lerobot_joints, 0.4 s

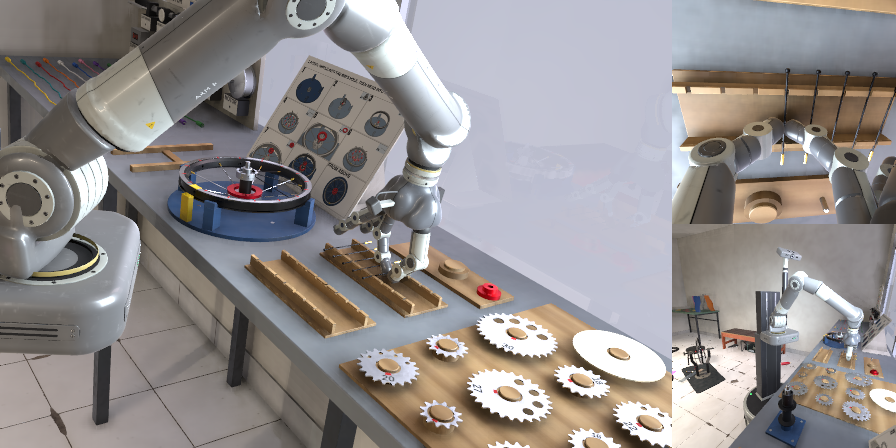R joints 12 39 42 96 -40 64 -99, 589 206 32, -5 10 -99, -45 88 12, 0, tips 0 -12 176, 30 124 157, 0 10 178, -30 121 161. Torso joints 680. Base. Camera 232 -864 552, 21 90 -38, 98 -16 15
{"j1.pos": 12.2, "j2.pos": 39.4, "j3.pos": 41.7, "j4.pos": 96.2, "j5.pos": -40.0, "j6.pos": 64.5, "j7.pos": -98.8, "grip.pos": 0, "thumb_x.pos": 0.0, "thumb_y.pos": -11.9, "thumb_z.pos": 176.0, "index_x.pos": 30.3, "index_y.pos": 124.1, "index_z.pos": 157.5, "middle_x.pos": 0.0, "middle_y.pos": 10.1, "middle_z.pos": 178.1, "ring_x.pos": -30.3, "ring_y.pos": 120.5, "ring_z.pos": 160.7, "t1.pos": 680.3, "forward.pos": 0.0, "left.pos": 0.0, "turn_left.pos": 0.0}

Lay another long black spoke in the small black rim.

{"j1.pos": 12.4, "j2.pos": 39.1, "j3.pos": 41.8, "j4.pos": 96.1, "j5.pos": -39.9, "j6.pos": 64.9, "j7.pos": -99.1, "grip.pos": 0, "thumb_x.pos": 0.0, "thumb_y.pos": -7.9, "thumb_z.pos": 174.0, "index_x.pos": 30.3, "index_y.pos": 111.9, "index_z.pos": 167.9, "middle_x.pos": 0.0, "middle_y.pos": 3.2, "middle_z.pos": 175.1, "ring_x.pos": -30.3, "ring_y.pos": 115.4, "ring_z.pos": 165.3, "t1.pos": 680.3, "forward.pos": -0.1, "left.pos": 0.0, "turn_left.pos": 0.0}
